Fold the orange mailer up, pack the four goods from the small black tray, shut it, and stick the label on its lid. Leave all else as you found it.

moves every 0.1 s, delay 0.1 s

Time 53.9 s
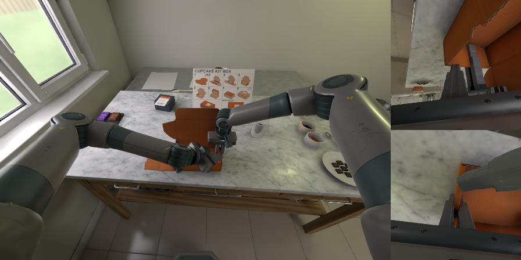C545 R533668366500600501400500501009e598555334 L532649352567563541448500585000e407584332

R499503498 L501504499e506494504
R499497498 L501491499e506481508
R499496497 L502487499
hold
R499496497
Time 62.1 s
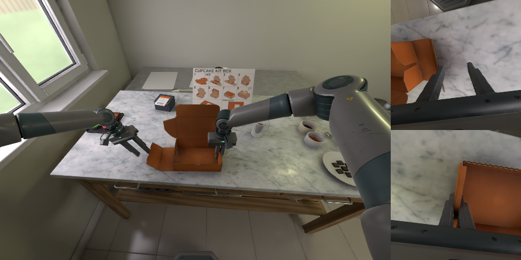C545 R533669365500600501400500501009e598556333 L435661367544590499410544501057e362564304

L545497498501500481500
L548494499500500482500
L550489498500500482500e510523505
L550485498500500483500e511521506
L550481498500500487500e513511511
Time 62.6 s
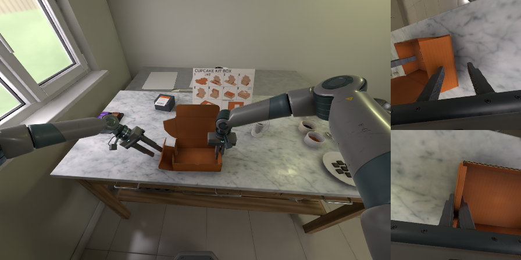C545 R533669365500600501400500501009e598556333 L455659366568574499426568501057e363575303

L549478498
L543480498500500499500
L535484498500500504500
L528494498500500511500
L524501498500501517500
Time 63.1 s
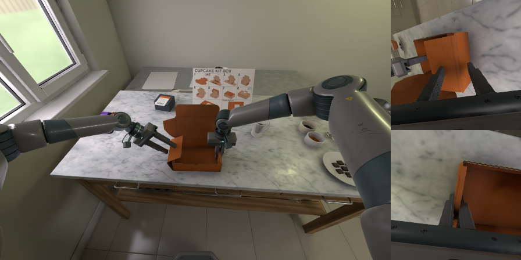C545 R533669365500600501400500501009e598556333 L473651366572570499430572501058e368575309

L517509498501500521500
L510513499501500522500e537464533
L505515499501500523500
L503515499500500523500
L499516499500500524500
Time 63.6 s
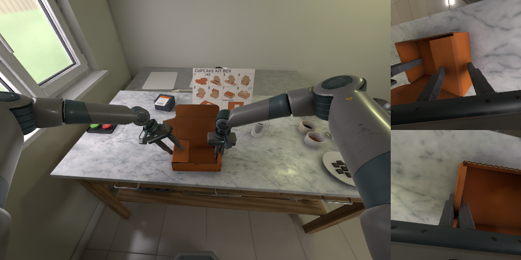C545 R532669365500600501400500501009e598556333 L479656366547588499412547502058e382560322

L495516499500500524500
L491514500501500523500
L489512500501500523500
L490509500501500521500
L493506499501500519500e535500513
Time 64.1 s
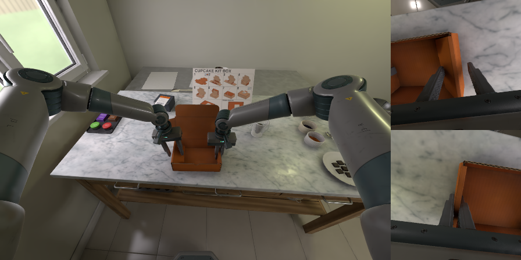C545 R532669365500600501400500501009e597556333 L476662366514599500401514502058e401551332

L496503499500500513500e522507508
Le511508504
L498501499500500502500
hold
hold
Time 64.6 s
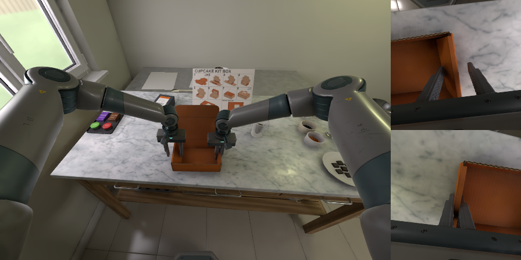C545 R532669365500600501400500501009e597556333 L475664366500600500400500502058e409551335

R500499499500500500500
hold
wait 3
R500499499500500500511 L500499499500500500460
L500499499500500500460
L500499499500500500460
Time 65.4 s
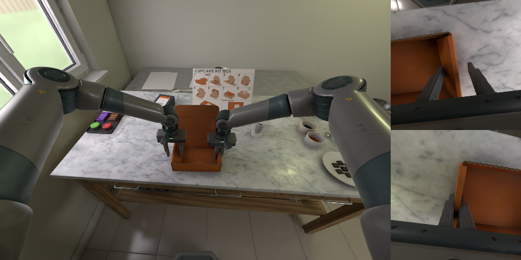C545 R532669365500600501400500501020e598556333 L475664366500600500400500502047e409551335

L499499499500500501475
hold
hold
R501488498501499500500 L499503499
R501468497502497501500 L499507499
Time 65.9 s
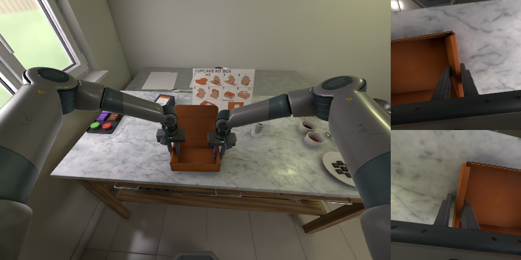C545 R532669365500600501400500501020e598556333 L475664366501600500400501502022e409551335

R500449496504495502500 L499511498
R498441495506493503500e517462491 L499516498
R494448492508491504500e517466490 L499518498
R488463488509488505500e514474491
R484477485511486506500e513485492
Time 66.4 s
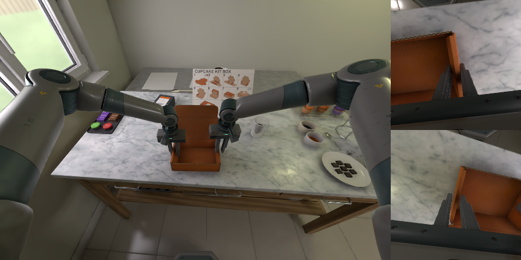C545 R531650364496600508400496493020e604543331 L475665367501600501400501502020e409553337

R481485483512485507500e512493493
R483490485510487506500e510500495
R489494490e507500497
hold
hold
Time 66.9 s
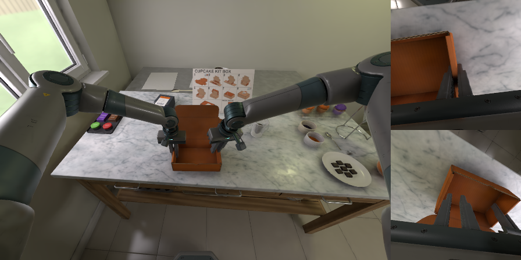C545 R525643357485596522404491472020e609539327 L475667367500600500400500502009e410554336

hold
R500499500500500500500
hold
hold
hold
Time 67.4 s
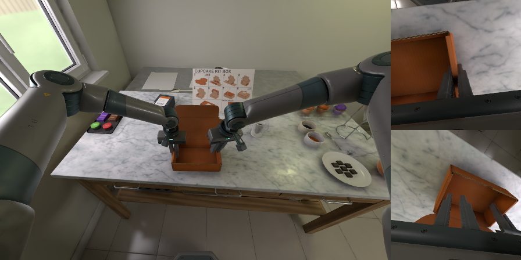C545 R524643357484596521404491472020e609539327 L475667367500600500400500502009e410554336

R500500500
hold
hold
hold
L500500499500500500500
hold
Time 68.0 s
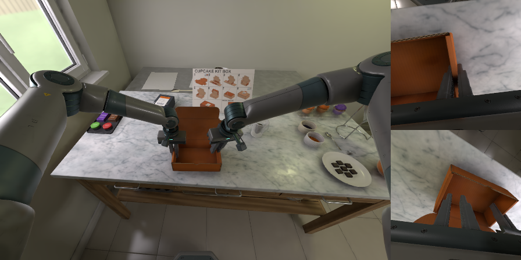C545 R525643357484596521404491472020e609539327 L475667366500600500400500502009e410554336

hold
hold
L500499499
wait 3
R520497490499501499510 L500499499500500500521
R541495481497503498500 L500496498
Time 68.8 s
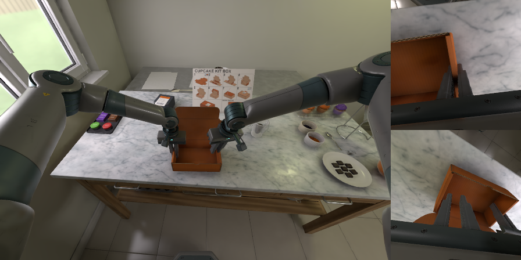C545 R525643356484596521404491472020e611539326 L475667366500600500400500502009e410553336

R558493475496504498500e545493471 L500481497
R562493473496504498500e549493466 L501462495
R561493472496504498500e548494463 L497447494
R559494472495504497500e550504460 L489443492
R559494473495504497500e549510456 L473452491
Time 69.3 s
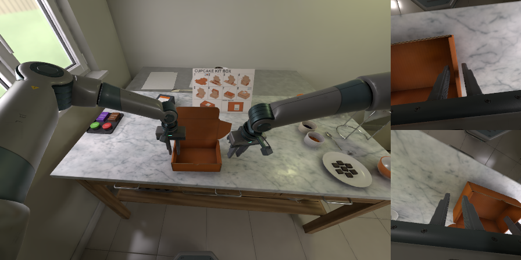C545 R547640347488598518403492478030e628536314 L475656365500600501400500502030e407546334

R559494473495504497500 L456464489
R559493474495504497500 L444474489
R558493473495504497500e541514448 L439478490e451487471
R559493473496504497500 L438482497500499500500
R560494473496504497500 L439485506501499500500
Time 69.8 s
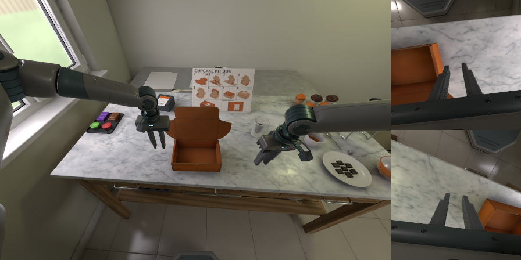C545 R574637336492599511401494484030e650540292 L457640361500600501400500502030e388536324

R561494473495504497500 L441490518503498501500
R560494474495504497500 L443493528504497501500e474502480
R560493474495504497500 L444495534505496501500e480503484
R559493474495504497500 L445496536505496501500e484504487
R560493474495504496500 L445495536505496501500e486507489
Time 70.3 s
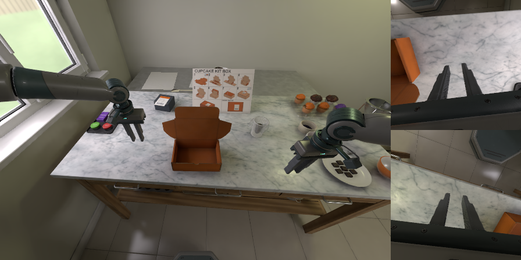C545 R601635325496600505401497490030e664547264 L431636370500600505400500499030e373535313

R556493475496504496500 L445496536506496501500e489506491
R540495482497503497500 L445496536506496501500
L446496536506496501500
L445496537506496500500
L448496535505496500500
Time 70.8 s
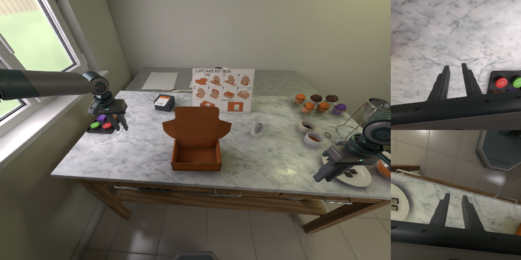C545 R621633316499600500400499495030e668553245 L407634387499599512400500493030e367538309

L463497524
L482498511502499501500
L495497502502500501500
Le502498502
hold
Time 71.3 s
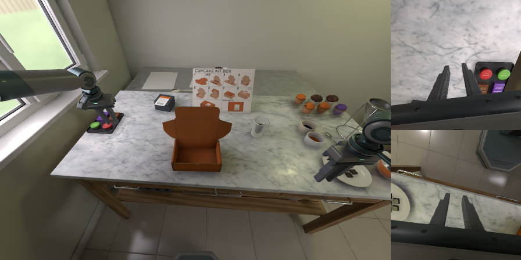C545 R622633316500600500400500495030e668553245 L393633396498599517401500489030e366541308

hold
hold
L500500499
hold
R500499498 L500500498
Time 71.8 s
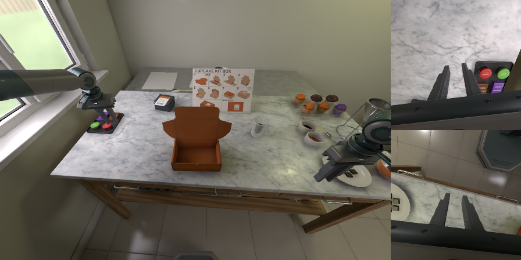C545 R622633316500600500400500495030e668553246 L393633396498598517401500489030e366540308

L499500498
hold
hold
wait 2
B502506498
B506516496
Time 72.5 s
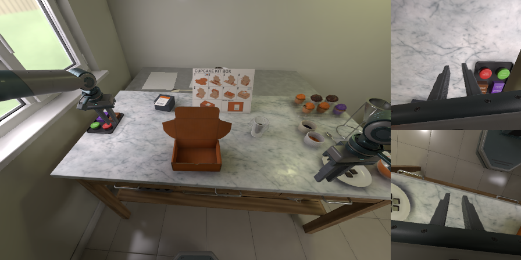C545 R622633316500600500400500495030e668553245 L393633396498598517401500489030e366540308

R497498499 B511527493
B516536490
B519545487
B521552486
B523556484
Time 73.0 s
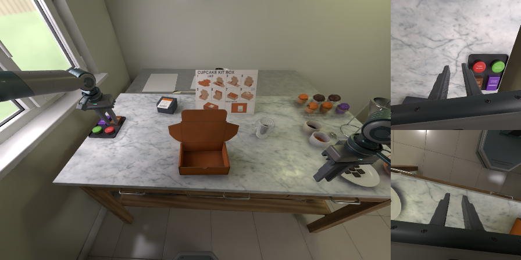C545 R621633316500600500400500495030e667552247 L392633397498598517401500489030e365541308

B525558483
B525558484
B524557485
B522553485
B520547486
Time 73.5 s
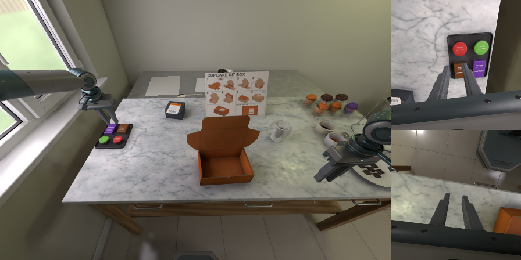C545 R622633316500600500400500495030e668553245 L393633396498598517401500489030e366540308

B516538489
B512529492
B508519495
B503508498
hold
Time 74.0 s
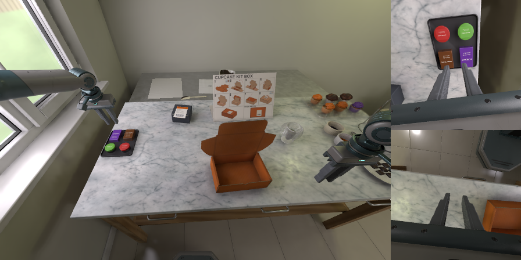C545 R622632315501600500400501495030e670553244 L393633396499598517401500489030e367540307

hold
hold
hold
hold
hold
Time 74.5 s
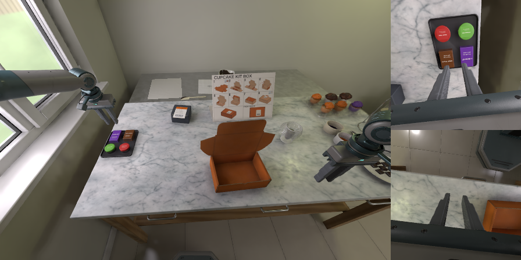C545 R621633316500600500400500495030e668553246 L392633396498598517401500489030e365540308

hold
hold
hold
hold
hold
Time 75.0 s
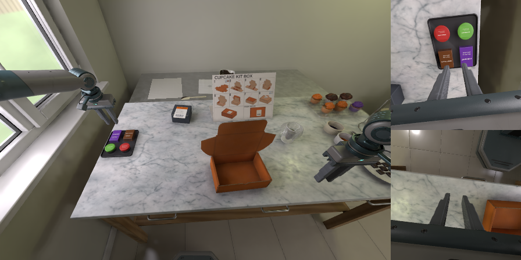C545 R622633316500600500400500495030e668553245 L393633396498598517401500489030e366540308

hold
L506512488497500500538
L513525477494500499500
L519534470491499499500
L520536469491499499500
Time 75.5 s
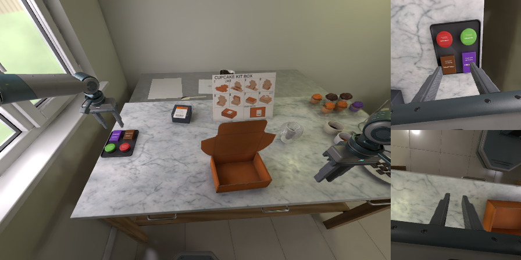C545 R622633316500600500400500495030e668553245 L395638392499599513401500489068e366542308

L520536468490499499500e508513509
L518535470491499499500e508513509
L513523479494500499500e507510508
L506511489497500499500e503506503
hold
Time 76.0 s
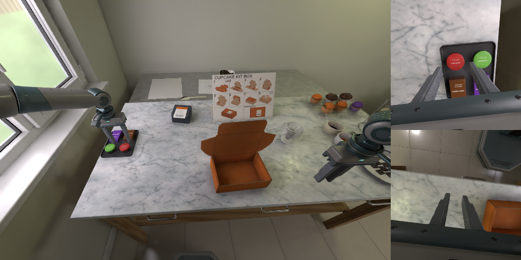C545 R622633316500600500400500495030e668553245 L403653380500600501401500488068e368547311

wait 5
L499499499
hold
hold
hold
L499513499
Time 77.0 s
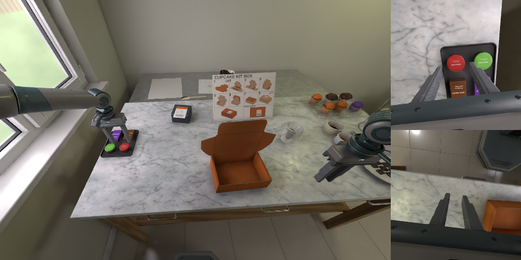C545 R622633316500600500400500495030e668553245 L403653380500600500401500488068e368548311

L499526499
L499533499
L500531499
L500524499e508512508
L500516499e506508505
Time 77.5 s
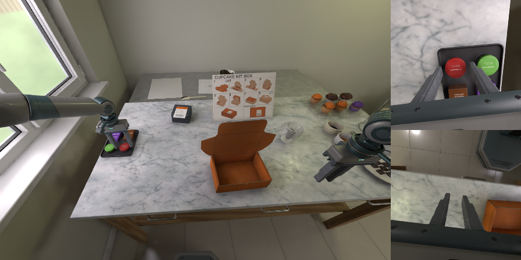C545 R622633316500600500400500495030e668553245 L403664380500600500401500488068e370553313

L500508499
hold
hold
hold
L499499499500500500460
L499499499500500500460
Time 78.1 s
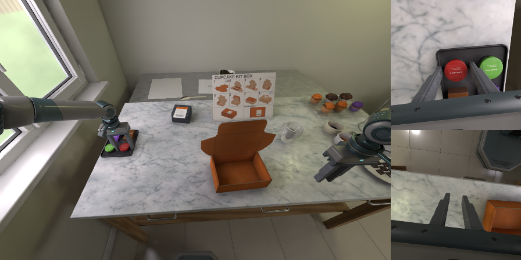C545 R622633316500600500400500495030e668553245 L403667380500600500401500488066e371555314

L499499499500500500460
L500499499500500500490
L500491499500500500490
L500475499500500500490
L501457498
L504445495e493471492
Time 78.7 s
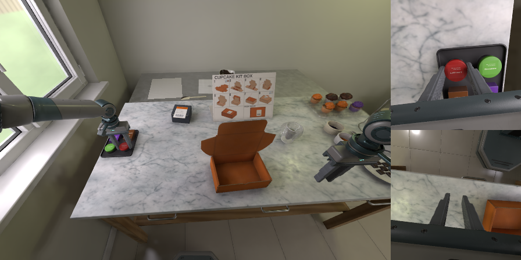C545 R622633316500600500400500495030e668553245 L403664380500600500401500488052e370554313

L515448489e497470495
L532461480
L546478471
L553490467
L556496466e514490511
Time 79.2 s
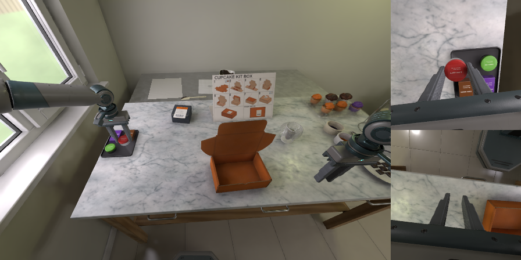C545 R622633316500600500400500495030e668553246 L413646375500600500401500488052e368543311

L556498465
L556498465
L556497465
L557498465e526495520
L557498465e531494522
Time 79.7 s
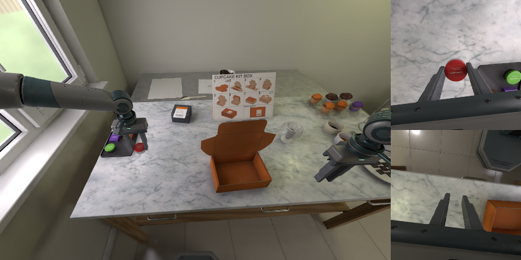C545 R622632316500600500400500495030e668553245 L437644360499600500401499488052e375539316

L556498465
L556498465
L556498465
L556498465e545500524
L556498465e548499523
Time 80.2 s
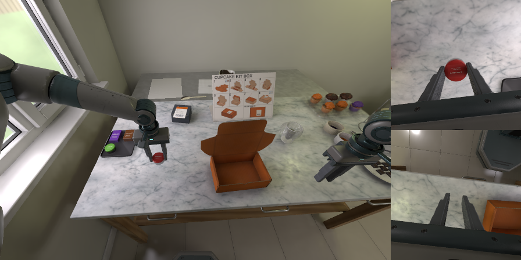C545 R621633316500600500400500495030e668553245 L463644345499600500401499488052e390537326

L556499466e551499522
L557499469
L559498474
L561499481
L563499488e565505513
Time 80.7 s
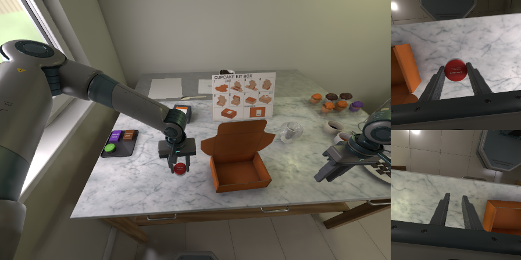C545 R621633316500600500400500495030e668553246 L488644331499600500401499488052e413537336

L564499494
L565499500
L565499504
L564500506
L564500507e560510497
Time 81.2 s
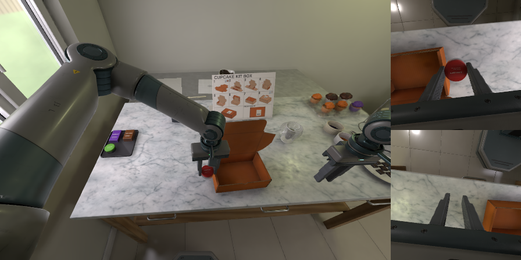C545 R621633316500600500400500495030e667553246 L517644329499600499401499488052e441540340

L564500507
L565499507
L564499507
L563501507
L563505507e560519482
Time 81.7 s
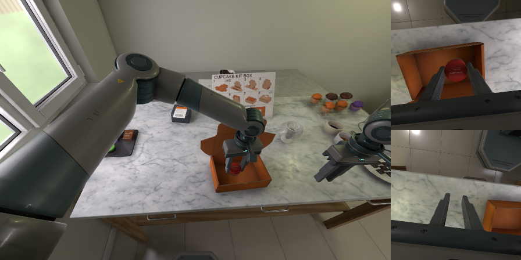C545 R621632316500600500400500495030e667553246 L546644332499600499401499488052e467545337

L551506505
L530504503
hold
hold
hold
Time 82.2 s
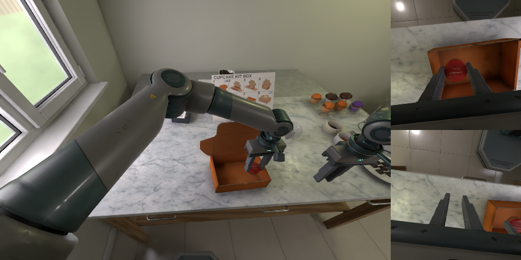C545 R620633316500600500400500495030e667553246 L565646335500600500401500488052e484551332

hold
hold
L499516499
L499532499
L499543499
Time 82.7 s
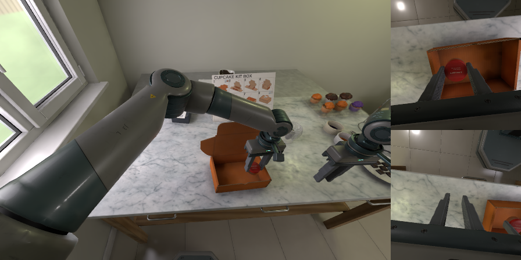C545 R621633316500600500400500495030e667553246 L565649335500600500401500488052e485555332

L499542499e505540496
L499536499e502537496
L499527498
L499517499
L499510498
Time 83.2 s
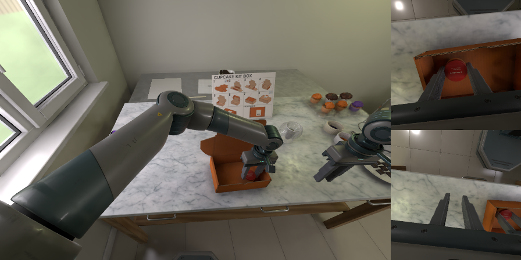C545 R621633316500600500400500495030e667553246 L565666335500600500401500488052e486568330

hold
hold
hold
hold
L498500499500500500511
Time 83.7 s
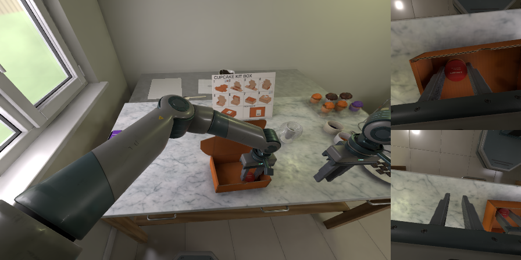C545 R621633316500600500400500495030e667553246 L565668335500600500401500488052e486568330

hold
L499499499
hold
L499495499
L499475499
L497454499
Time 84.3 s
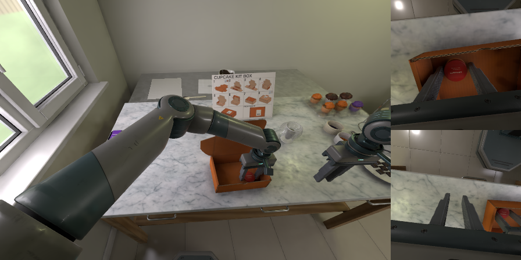C545 R621633316500600500400500495030e667553246 L565667335500600500401500488063e486568330

L490441498501500500500e486461509
Re500499501 L477444496e478459511
L459461494e463467514
L444478492e453474515
L434493491501500501500e444485515
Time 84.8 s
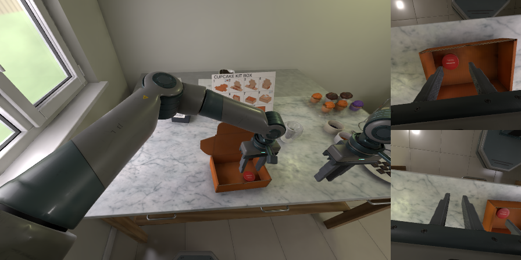C545 R621632316500600500400500495030e667553246 L558646334500600501401500488063e477553335

L431496491e444486512
L431497490501500501500
L430498490
L430498489501500501500
L430498490e439491501
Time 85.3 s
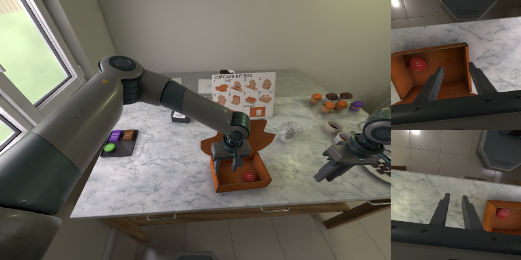C545 R621632316500600500400500495030e667553246 L530644331500600503401501488063e451545340

L430498492e441489497
L430498495501500501500
L430499499
L431499505502500501500
L432499512
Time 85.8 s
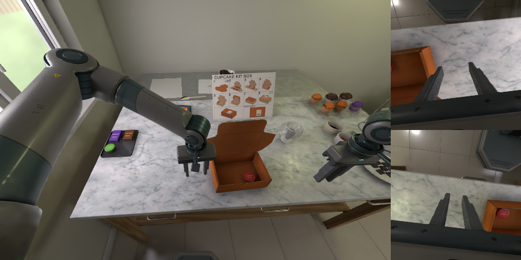C545 R621633316500600500400500495030e668553246 L499644328500600505401501488063e423541339

L434500518502500501500e439494480
L435500523502499501500e440493476
L436500526502500501500e445494474
L437500527503500501500
L438499528503500501500
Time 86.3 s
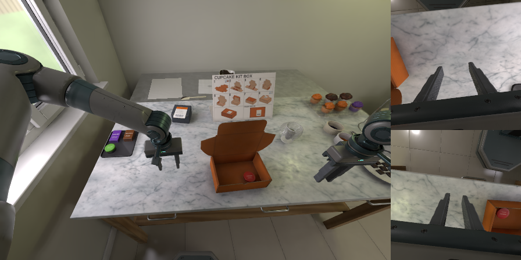C545 R621633316500600500400500495030e668553246 L471644337499600508401500488063e395539329

L437500528503500501500
L437500529503500501500e456500468
L436500528e460500468
L437500528503499501500e461508467
L437500529503499501500e461515466
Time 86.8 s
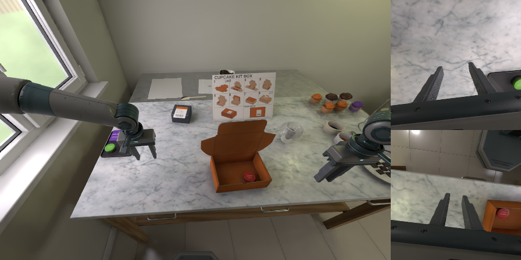C545 R622633316500600500400500495030e668553245 L443644350499599512401500489063e373539315

L437501528503500501500e468515469
L437500529503500501500e472510471
L437500528503500501500e478506475
L437499528503500501500e482504478
L437500528503500501500e486504482
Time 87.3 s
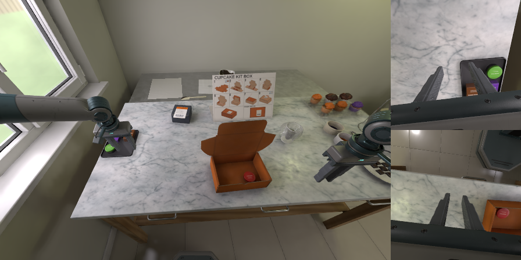C545 R622633316500600500400500495030e668553246 L416645363498599516401500488063e359545301

L437500529504500501500e488505484
L440502528e491507488
L447514523503499500500e495511494
L459525519
L475523510502500501500
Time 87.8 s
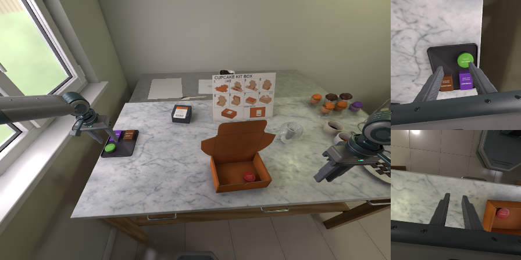C545 R622633316500600500400500495030e668553246 L389646376498598519401501488063e353547294

L489513505
L497503500501500501500
L500499499
hold
hold
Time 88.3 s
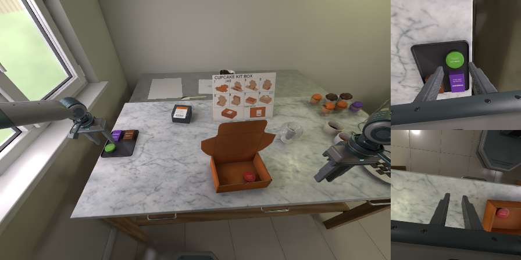C545 R622633316500600500400500495030e668553246 L383653379498598521401500488063e353550294

hold
L500513499500500500505
L500526499
L500533499
L500531500
